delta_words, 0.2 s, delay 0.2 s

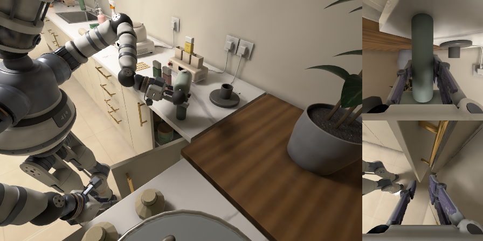R -220 628 265, 27 87 42, 85 0 -53, 30. L 35 403 579, 94 34 -7, 8 0 100, 40. Camera 1404, 3 66 75, 100 -5 0

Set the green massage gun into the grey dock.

R right 0 L right 6 up 23 away 4 ccw 1 close 10
